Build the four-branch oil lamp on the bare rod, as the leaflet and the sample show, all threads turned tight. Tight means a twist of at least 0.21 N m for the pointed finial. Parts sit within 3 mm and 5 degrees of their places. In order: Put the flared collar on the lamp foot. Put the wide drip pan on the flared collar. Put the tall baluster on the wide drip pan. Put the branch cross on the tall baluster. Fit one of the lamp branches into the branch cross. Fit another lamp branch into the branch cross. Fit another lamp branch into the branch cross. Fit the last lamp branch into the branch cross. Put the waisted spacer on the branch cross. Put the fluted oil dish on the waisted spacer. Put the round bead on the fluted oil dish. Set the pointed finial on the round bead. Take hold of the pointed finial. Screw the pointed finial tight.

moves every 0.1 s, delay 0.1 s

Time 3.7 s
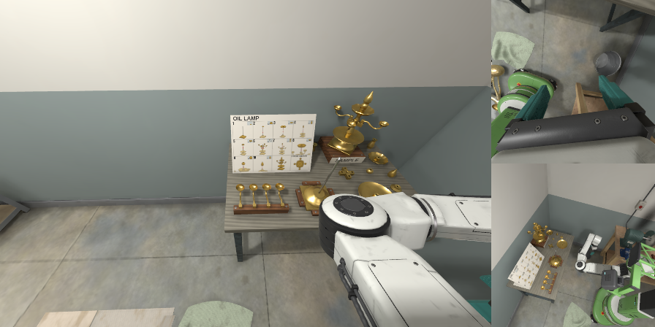C547 R623614257502600505591496540094e544571277 E510547

hold
B502499498
B507495492
B513489485
B519484479
B524480473
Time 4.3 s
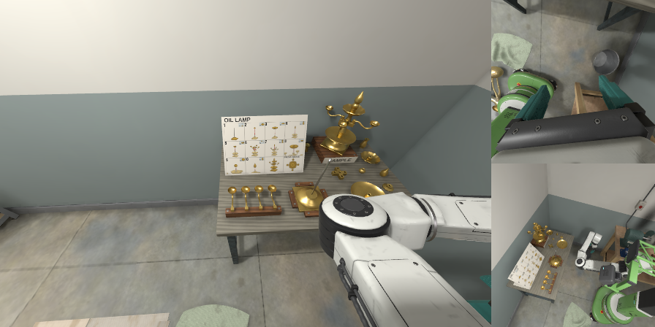C547 R623614257502600505591496540094e542571277 E510547

B528476467
B532473463
B534471461
B534471461
B533471461
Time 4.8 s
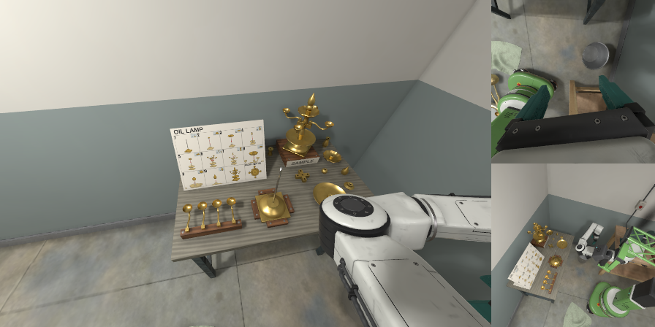C547 R623614257502600505591496540094e544571277 E510547

B532473463
B529476467
B524480472
B519484479
B513489486
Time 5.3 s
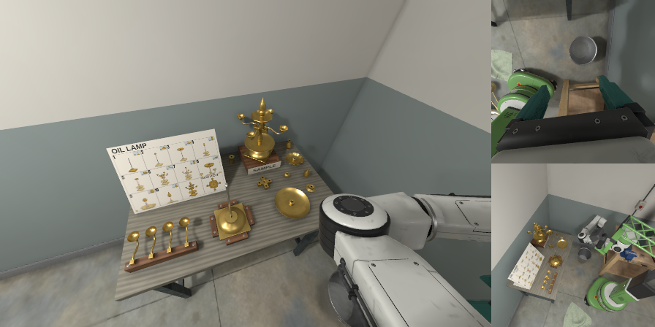C547 R623614257502600505591496540094e544571277 E510547

B506495493
R499499499
hold
hold
hold
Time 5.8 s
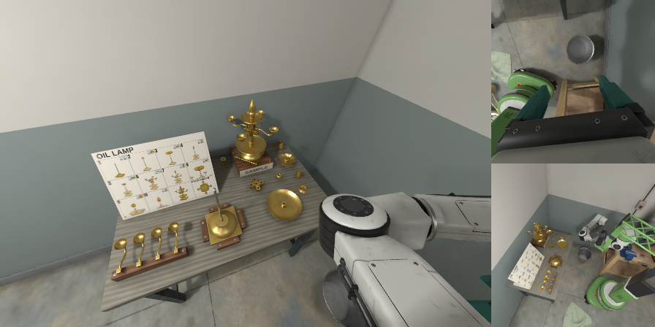C547 R623614257502600505591496540094e544571277 E510547

R501499500
R504498501500499499500
R507496502500497497500
R509494502500496495500e501505497
R512493503500495494500e502507496
R515491505500494493500e504507496
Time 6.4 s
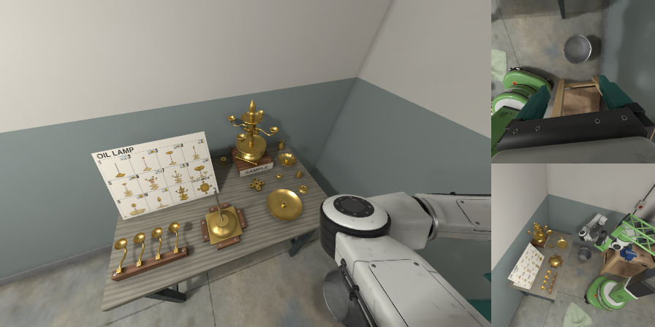C547 R625613258505600505590493543094e545572277 E510547

R518489506500492492500e505507496
R519488508500491491500e505509495
R520486509499489490500e505510494
R521484512499488489500e505511494
R522482513498487488500e506512493
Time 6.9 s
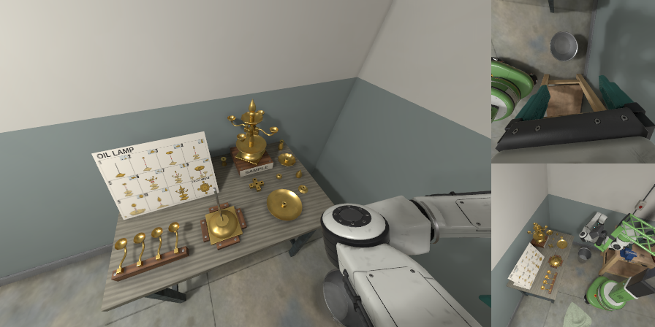C547 R634607261519598506580481556094e547576275 E510547

R522481516498485487500e505513492
R521480519497483486500e505514490
R519479522496482486500e505515489
R516480525495481486500e506516488
R513480529495479485500e505517487
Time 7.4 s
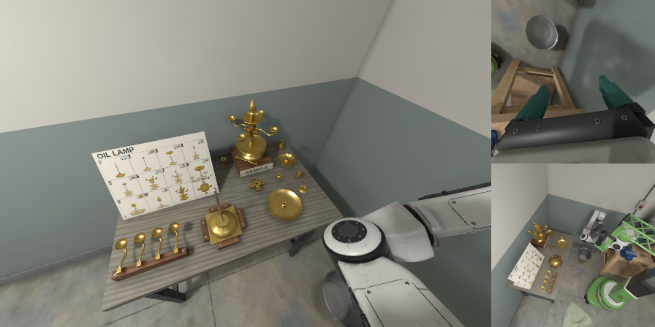C547 R646597270539592509556469577094e550583270 E510547

R510481532494478485500e505518486
R505484536493476485500e505519484
R500487539492474485500e504519483
R494491542491473486500e503519482
R487497545490472486500e503520481
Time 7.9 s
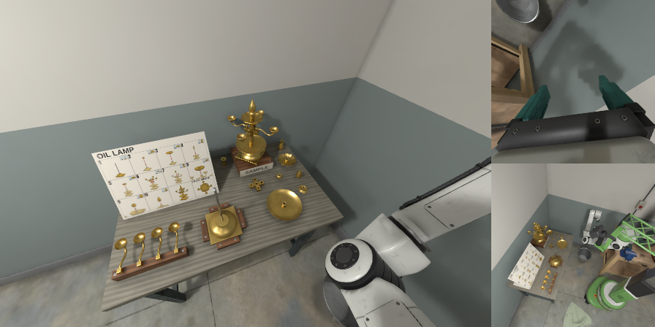C547 R650588288556581518511471595094e553592263 E510547

R481503546489471487500e502521479
R477507547488470486500e503520478
R478508548489470485500e505517479
R482508550490469484500e508514480
R488504551493469481500e513511483
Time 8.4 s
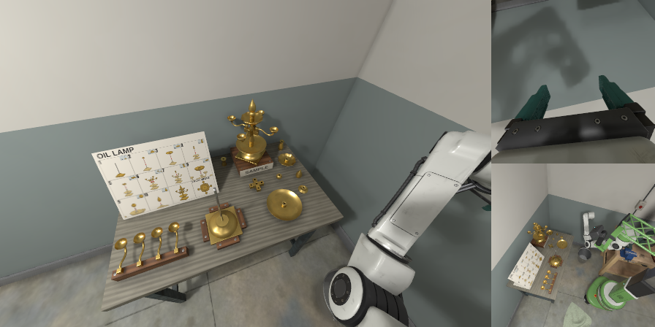C547 R640590312561571534457495590094e554602252 E510547

R492503551495469479500e515509483
R492505551496470479500e516508484
R488508549496470479500e517507483
R482513546497470479500e515508482
R475513543498471479500e513507484
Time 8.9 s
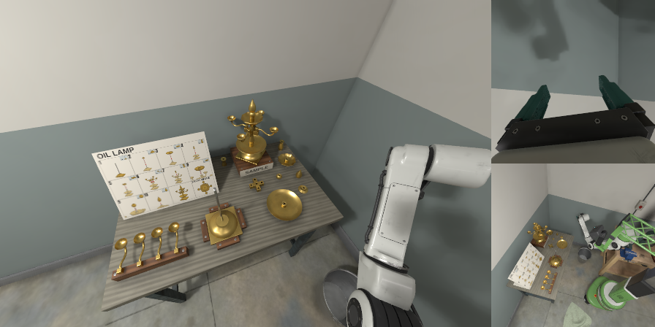C547 R634594338559555559420527554094e562606244 E510547

R464506544499471479500e511504489
R451492547500471478500e510500495
R438478548502471476500e510496502
R428472546503471474500e510493505
R423473540503472474500e510492507
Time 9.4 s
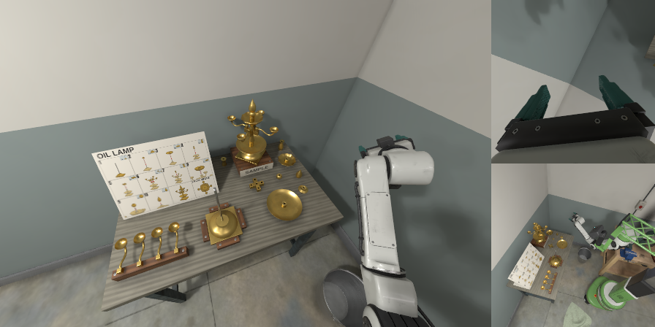C547 R613594362539537584421561510094e567607240 E510547

R421477533504472474500e510492507
R420483526504473474500e510492506
R420490519504474474500e510492505
R423497513504475475500e512492505
R430505507503476474500e514491504
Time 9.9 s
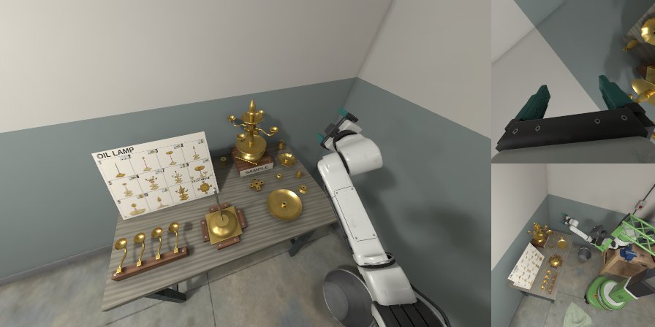C547 R572585379508522597460590483094e572603243 E510547

R442510502501477471500e517488505
R458515499499480468500e520485506
R476518498497483466500e522483507
R491520498496486466500e523481507
R499521497495487468500e523480506
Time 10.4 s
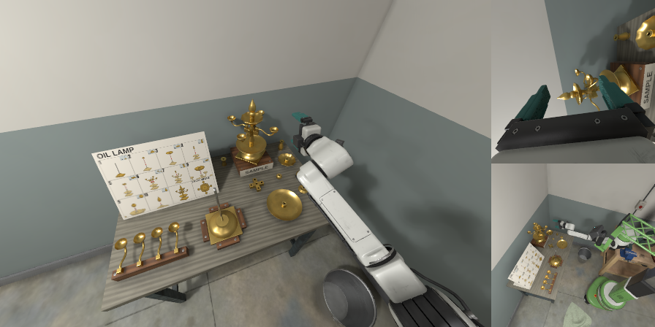C547 R545592380483526595519596477094e580597246 E510547

R505523495495488469500e522481505
R509524494494488470500e521481503
R511525492494489472500e519482503
R514525491494489474500e518483502
R516526490493489475500e517484501
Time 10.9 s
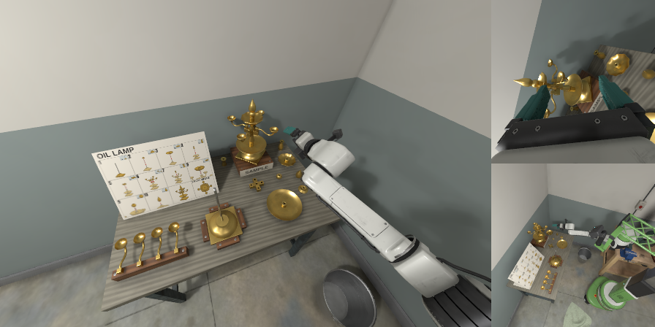C547 R547603378482543589566572479094e591588248 E510547

R518524490493490477500e516483501
R518523489493491479500e514485500
R519521489494491481500e513486499
R519520489494491482500e512487499
R519518489494493484500e511488499
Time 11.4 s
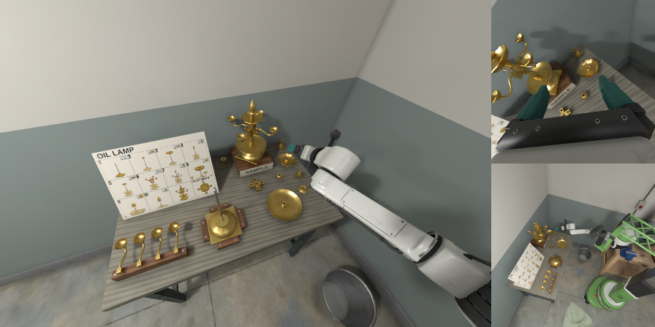C547 R557617372489560579594532489094e598581248 E510547

R518516489494494486500e509490499
R515513490495494488500e508491499
R514511491495495490500e507492499
R512510492496496492500e506493499
R510507494497496493500e505494499
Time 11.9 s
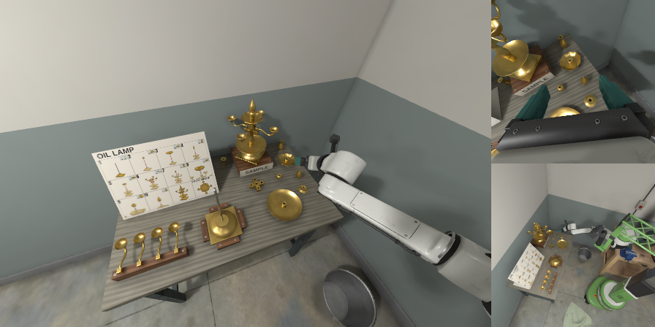C547 R566626367496569572600508498094e603576247 E510547

R508505496498497495500e503496500
R505503497498499497500e502498500
hold
hold
hold
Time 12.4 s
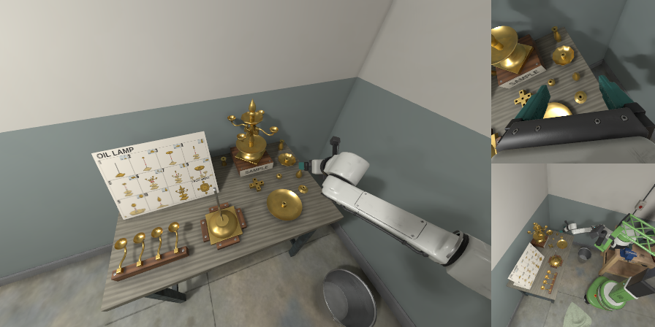C547 R569628365499572569600500502094e604574247 E510547

hold
R500501500500499500480
R499508500
R499516499
R497528499
R497537499
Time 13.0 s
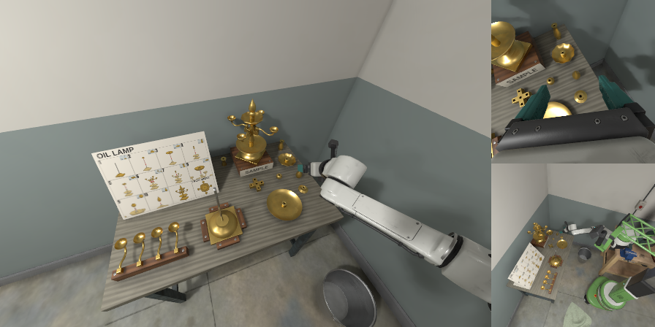C547 R569632365498572569600500503090e604575247 E510547

R497541499
R498540498
R498531498
R498521498
R500510499
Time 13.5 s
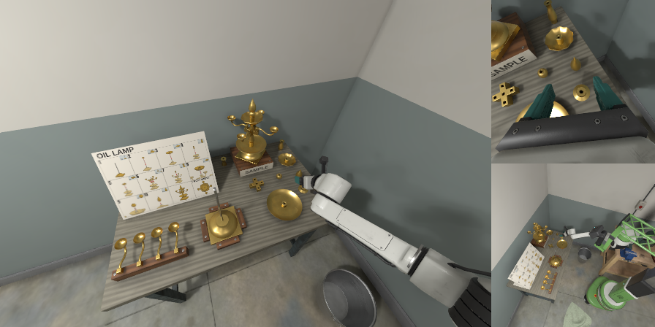C547 R567651364498572569600500503074e596585246 E510547

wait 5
R500499500
hold
R500499500
hold
hold
R502506502
R505514504
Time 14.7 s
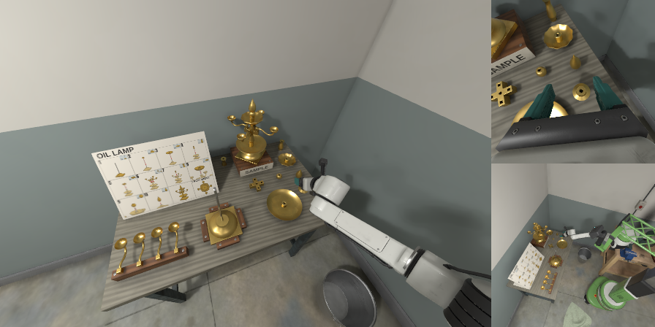C547 R567653364498572569600500503074e595586246 E510547

R507522506
R508526506
R505525505
R503521502
R501517501
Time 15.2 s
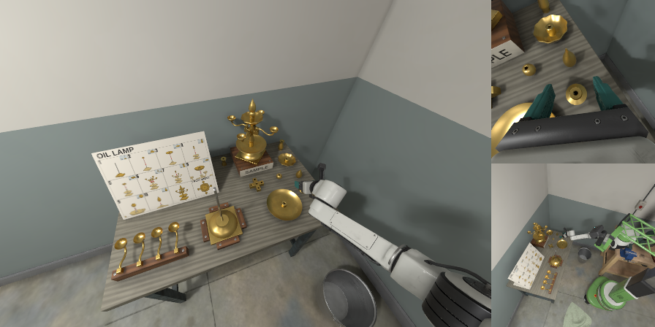C547 R570663366498572569600500503074e588589249 E510547

R500515500
R500508500
hold
hold
R500500500500500500460
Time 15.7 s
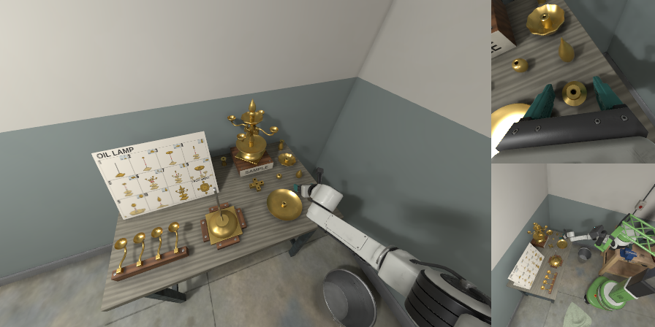C547 R571670367498572569600500503074e584591250 E510547

R500500500500500500460
R500500500500500500460
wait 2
R500499499500500500460
R500499499500500500460
R500500500500500500460
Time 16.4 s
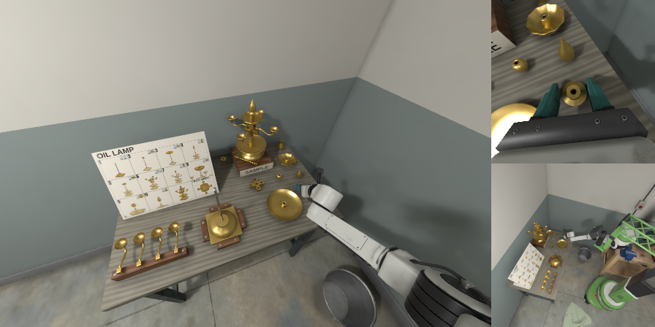C547 R571670367498572569600500503047e584591250 E510547

R500500500500500500490
R500500500500500500490
R500500500500500500490
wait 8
R500490499
R497478498500499500500
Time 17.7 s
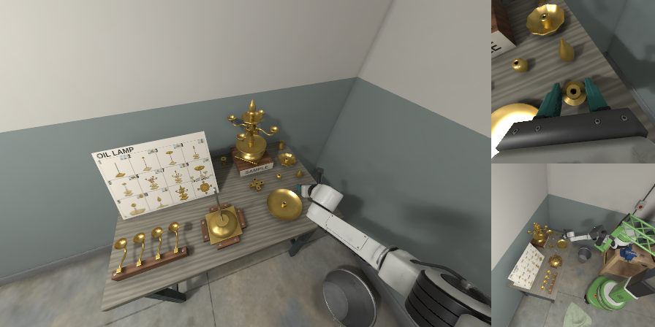C547 R571670367498572569600500503045e584591250 E510547

R489465494500496500500
R478458488500493500500
R467459481500490500500
R459462478500488500500e522487490
R456465476500487500500
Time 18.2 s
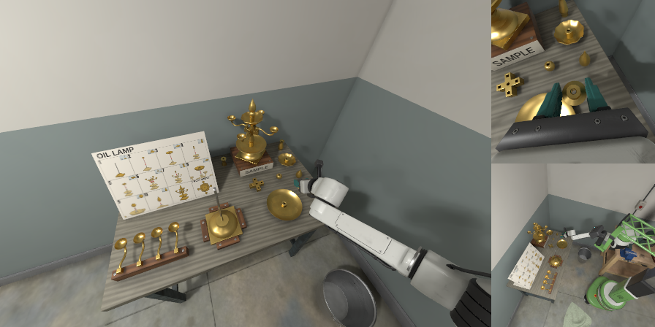C547 R560651361491572569599500514045e596585246 E510547

R456465476500487501500
R457466476500487501500
R456466476499486500500
R456465475500486500500
R456465475500487500500
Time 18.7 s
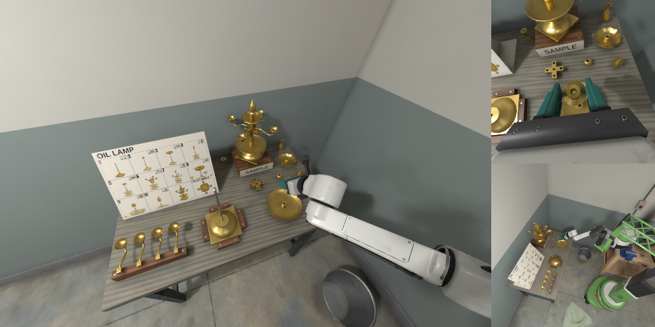C547 R538634349475572565593500536045e604577244 E510547

R456465475500487500500
R455465475500486500500
R456465475500486500500e500478514
R456465475500487501500
R457465475499487500500
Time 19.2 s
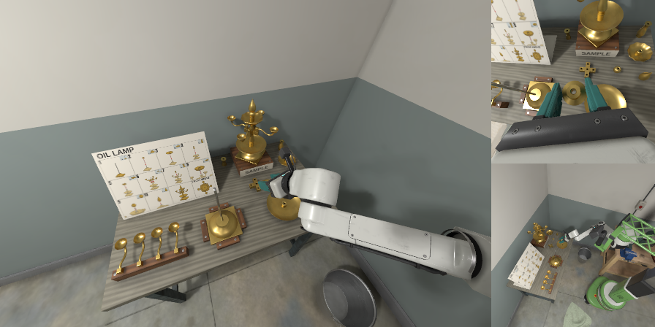C547 R515616336461572557582500557045e606566250 E510547

R457465474499487500500
R458466475500487500500
R461468477500488500500
R469475482500491500500
R479482487500493501500
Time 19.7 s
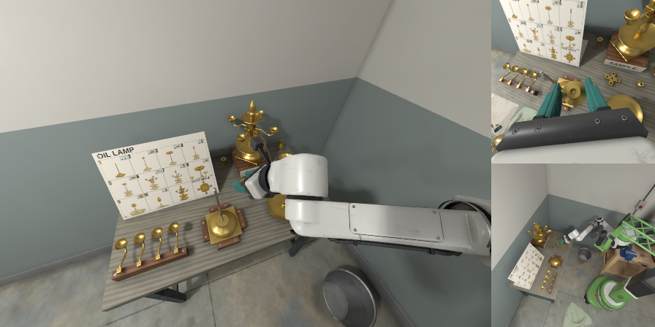C547 R494599323449572547568500574045e603553260 E510547

R489491493
hold
R500499500
R501499500
hold
R495500500
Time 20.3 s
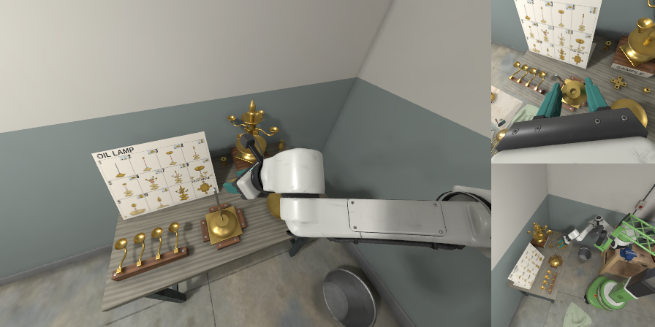C547 R490596321447572545564500576045e601549263 E510547

R486501501
R474502501
R464503502
R466504501
R476505501
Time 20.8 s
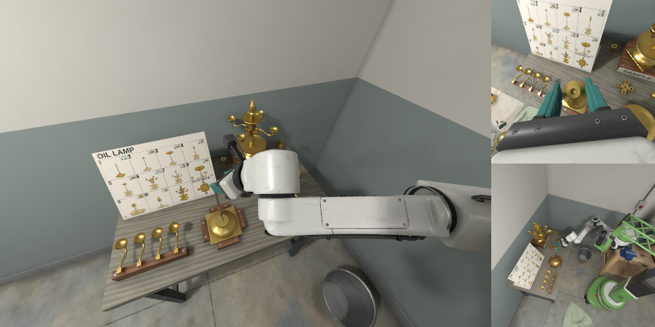C547 R479598322447572545564500576045e593552268 E510547

R488506500
R495508500
R499509500
R501511500
R501518499e499516495
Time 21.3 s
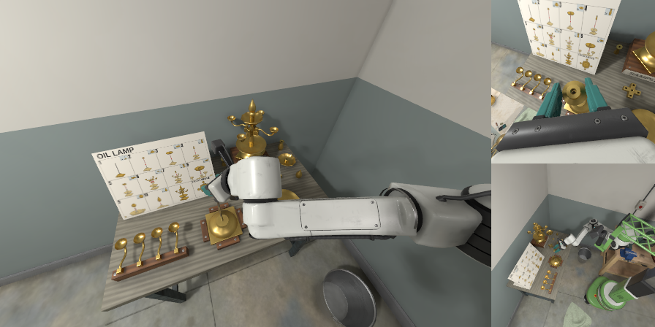C547 R474602322447572545565500576045e587555271 E510547

R500528499e497524493
R500538500e496528491
R500543500e495529490
R501544500e494530488
R501545500e493530487
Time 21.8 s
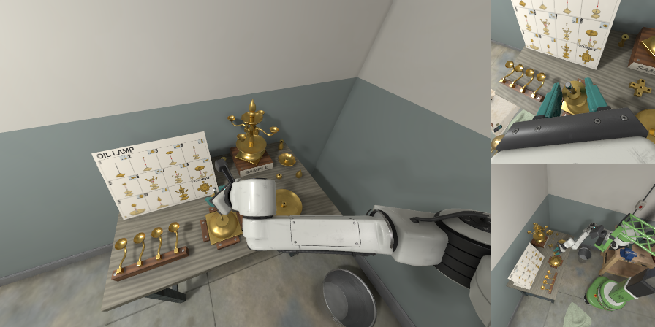C547 R474619322447572545564500576045e585567267 E510547

R501545500e492529487
R501545500e491528487
R501545500e490527487
R501545500e489526487
R501541500e489523488
